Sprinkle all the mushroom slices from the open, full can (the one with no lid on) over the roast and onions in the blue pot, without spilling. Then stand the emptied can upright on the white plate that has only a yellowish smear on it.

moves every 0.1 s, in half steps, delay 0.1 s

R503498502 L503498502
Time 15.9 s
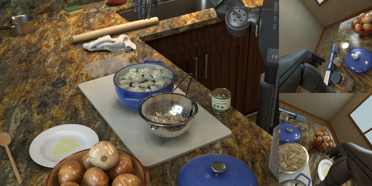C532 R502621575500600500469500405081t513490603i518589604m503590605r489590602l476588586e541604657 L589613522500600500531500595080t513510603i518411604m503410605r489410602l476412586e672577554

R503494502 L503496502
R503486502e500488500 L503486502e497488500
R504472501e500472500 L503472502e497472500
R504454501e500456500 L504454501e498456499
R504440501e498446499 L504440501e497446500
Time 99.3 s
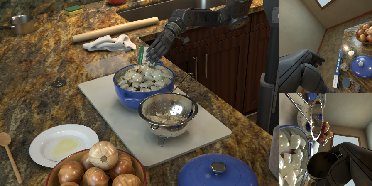C532 R501672595422562489504486401060t515505605i518577606m503577605r489576602l477573592e592664665 L589574522500600500531500595080t513510603i518411604m503410605r489410602l476412586e672538554

R499446492499512448500
R497444483499512448500
R492442473499514448500e367458512
R489442463497514449500e361442510
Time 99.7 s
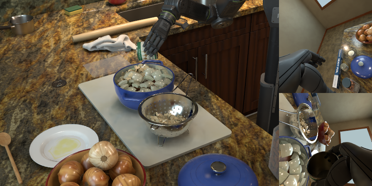C532 R500665594442581492494486401060t515505605i518577606m503577605r489576602l477573592e576663666 L589574522500600500531500595080t513510603i518411604m503410605r489410602l476412586e672538554

R487442452497514449500e357422510
R484442443494516449500e360418498
R481442436493516451500e365408487
R476444430493518451500e375416473
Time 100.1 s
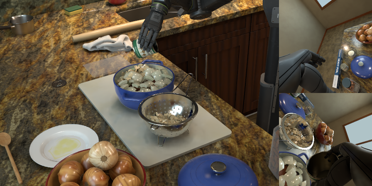C532 R498657587466594494483487402060t515505605i518577606m503577605r489576602l477573592e555653667 L589574522500600500531500595080t513510603i518411604m503410605r489410602l476412586e672538554

R475446424490518452500e386428457
R470446421490520452500
R464448419489520453500
R460450418488522455500
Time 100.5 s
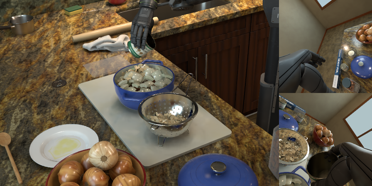C532 R495649575491599491470489405060t515505605i518577606m503577605r489576602l477573592e536641662 L589574522500600500531500595080t513510603i518411604m503410605r489410602l476412586e672538554

R454452419485522455500
R451454420484524457500
R445458422483526459500
R440460422483526459500
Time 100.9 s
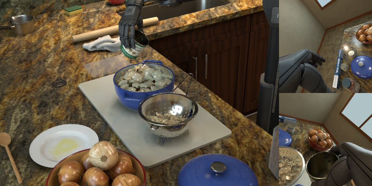C532 R488642562514598484457492410060t515505605i518577606m503577605r489576602l477573592e523634652 L589574522500600500531500595080t513510603i518411604m503410605r489410602l476412586e672538554

R433462424480528459500
R428464425479530461500
R422468431478532462500
R417472434478534465500
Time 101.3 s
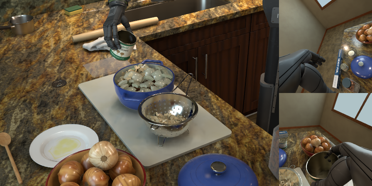C532 R478636550533590472443495418060t515505605i518577606m503577605r489576602l477573592e515625642 L589574522500600500531500595080t513510603i518411604m503410605r489410602l476412586e673538554

R411474438476536468500
R405478444476538471500
R399480449476542476500
R394484456476544478500
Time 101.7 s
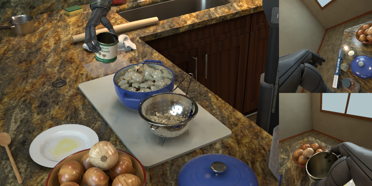C532 R464632539542579455429498430060t515505605i518577606m503577605r489576602l477573592e510615633 L589574522500600500531500595080t513510603i518411604m503410605r489410602l476412586e673538554

R393490462478548482500
R392496466480550486500
R395504473482552490500
R398510478486552492500
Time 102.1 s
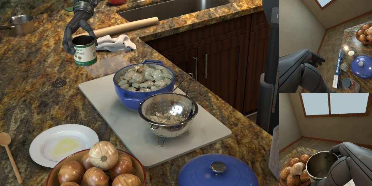C532 R448630532537568437414500449060t515505605i518577606m503577605r489576602l477573592e508604623 L589574522500600500531500595080t513510603i518411604m503410605r489410602l476412586e673538554

R405520485488554496500
R415526489493554500500
R427534493497556500500
R439540496499556502500
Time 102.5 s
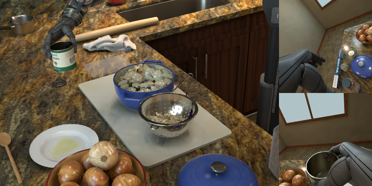C532 R432633528521563425403501474060t515505605i518577606m503577605r489576602l477573592e507601612 L589574522500600500531500595080t513510603i518411604m503410605r489410602l476412586e673538554

R455546498499554502500
R468548500500550503500
R483544503500542503500
R492538504500534503500
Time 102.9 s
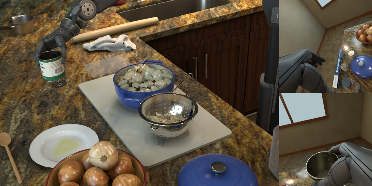C532 R424640527500563422400501501060t515505605i518577606m503577605r489576602l477573592e508599605 L589574522500600500531500595080t513510603i518411604m503410605r489410602l476412586e673538554

R498528506500526503500
R501520508502518501500
R503510507
hold
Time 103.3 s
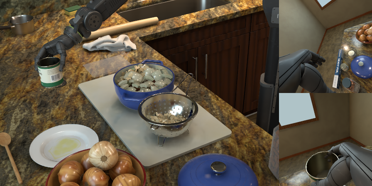C532 R423645527489563423401500515060t515505605i518577606m503577605r489576602l477573592e510594598 L589574522500600500531500595080t513510603i518411604m503410605r489410602l476412586e673538554

hold
hold
hold
hold
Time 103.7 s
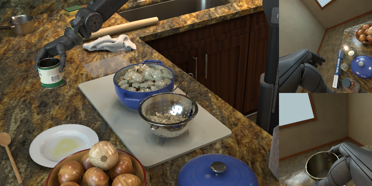C532 R422645528488563423401500516060t515505605i518577606m503577605r489576602l477573592e510593597 L589574522500600500531500595080t513510603i518411604m503410605r489410602l476412586e673538554

hold
hold
R508494506
hold
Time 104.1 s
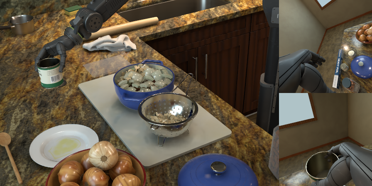C532 R422645528488563424401500516060t515505605i518577606m503577605r489576602l477573592e510593597 L589574522500600500531500595080t513510603i518411604m503410605r489410602l476412586e673538554

hold
R508496503
hold
hold
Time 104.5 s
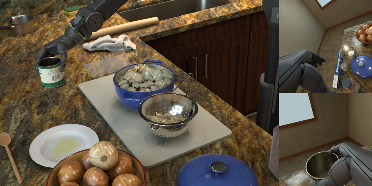C532 R423645528488563424401500516060t515505605i518577606m503577605r489576602l477573592e510592597 L589574522500600500531500595080t513510603i518411604m503410605r489410602l476412586e673538554

hold
hold
hold
hold
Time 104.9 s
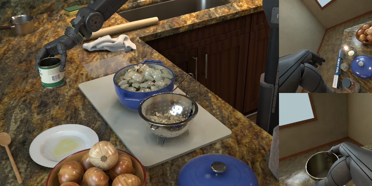C532 R423645528488563424401500516060t515505605i518577606m503577605r489576602l477573592e510592597 L589574522500600500531500595080t513510603i518411604m503410605r489410602l476412586e673538554

hold
hold
hold
hold
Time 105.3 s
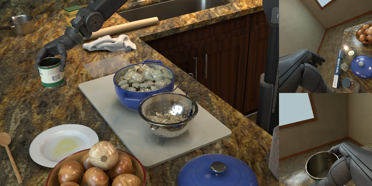C532 R423645528488563424401500516060t515505605i518577606m503577605r489576602l477573592e510592597 L589574522500600500531500595080t513510603i518411604m503410605r489410602l476412586e673538554

hold
hold
hold
hold
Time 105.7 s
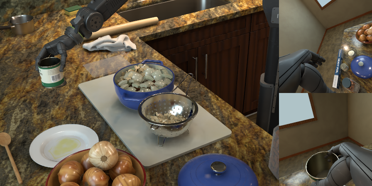C532 R423645528488563424401500516060t515505605i518577606m503577605r489576602l477573592e510592597 L589574522500600500531500595080t513510603i518411604m503410605r489410602l476412586e673538554

hold
hold
hold
hold
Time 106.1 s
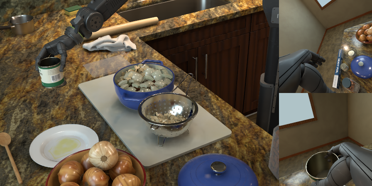C532 R423645528488563424401500516060t515505605i518577606m503577605r489576602l477573592e510592597 L589574522500600500531500595080t513510603i518411604m503410605r489410602l476412586e673538554

R505500503 L503502502
R505508503e499518502 L503510502e496512499
R505520503e499528502 L503520502e496524499
R506532502e499542502 L504534501e496538499
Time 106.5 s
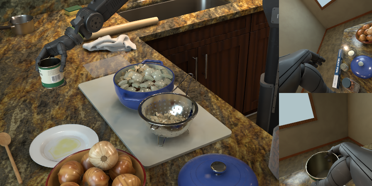C532 R423646528488563423401500516060t515505605i518577606m503577605r489576602l477573592e510592597 L589575522500600500531500595080t513510603i518411604m503410605r489410602l476412586e673538554

R504544501e500552500 L504546501e496548499
R504554501e498562499 L504558501e497554498
R506564502e498566499 L503566502e498558496
R505564503e498568499 L505566503e498558496
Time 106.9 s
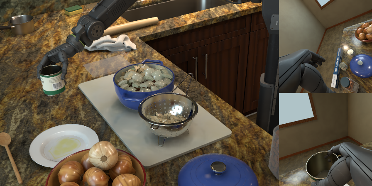C532 R423652528488563423401500516060t515505605i518577606m503577605r489576602l477573592e510599597 L589581522500600500531500595080t513510603i518411604m503410605r489410602l476412586e673544554

R505562503e498564499 L505562503e497558498
R505554503e498562499 L505556503e496558499
R506552502e500560500 L503554502e496558499
R506552502e498560499 L503556502e494558498
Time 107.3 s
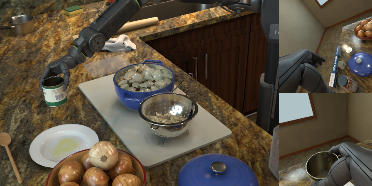C532 R423663528488563424401500516060t515505605i518577606m503577605r489576602l477573592e510608597 L589592522500600500531500595080t513510603i518411604m503410605r489410602l476412586e673553554

R506552502e498560499 L503556502e494558498
R506552502e500560500 L503554502e496558499
R504554501e498562499 L504556501e496560499
R506554502e500562500 L504554501e496560499
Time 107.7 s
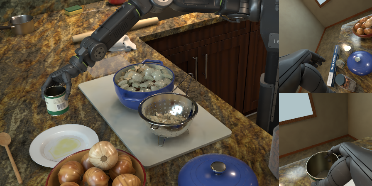C532 R423672528488563424401500516060t515505605i518577606m503577605r489576602l477573592e510617597 L589601522500600500531500595080t513510603i518411604m503410605r489410602l476412586e673562554

R505556503e498564499 L504558501e496560499
R505552503e500562500 L503556502e496560499
R503554502e498562499 L503558502e496560499
R504554501e498562499 L503558502e497560498
